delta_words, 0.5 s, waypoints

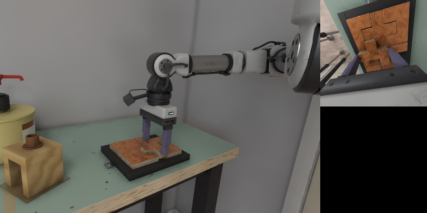R 4 250 541, 0 100 0, -61 0 79, 82. Camera 299, 2 25 97, 100 -7 0

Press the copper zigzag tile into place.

R down 8 tipaway 0 close 8
